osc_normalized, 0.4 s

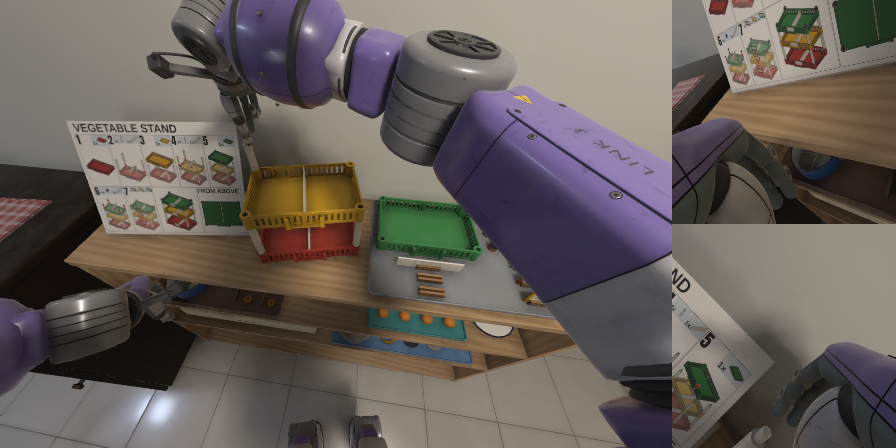R 591 154 279, 3 -1 -100, 98 18 3, 37, tips 15 21 124, 24 72 125, 6 73 125, -10 40 65. L 305 346 42, 0 0 -100, -77 -64 0, 26, tips 15 -26 124, 24 -67 125, 6 -67 126, -10 -40 66. Base. Head -4 50. Camera 106 -5 528, 64 -5 -76, -7 -100 0

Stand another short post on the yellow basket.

[-0.100, -0.543, -0.068, -0.001, 0.010, 0.023, 0.23, 0.000, 0.000, 0.000, 0.000, 0.000, 0.000, 0.000, 0.000, 0.000, 0.000, 0.000, 0.000, 0.000, 0.000, 0.000, 0.000, 0.000, 0.000, 0.46, 0.000, 0.000, 0.000, 0.000, 0.000, 0.000, 0.000, 0.000, 0.000, 0.000, 0.000, 0.000, 0.000, 0.000, 0.000, 0.000, 0.000]
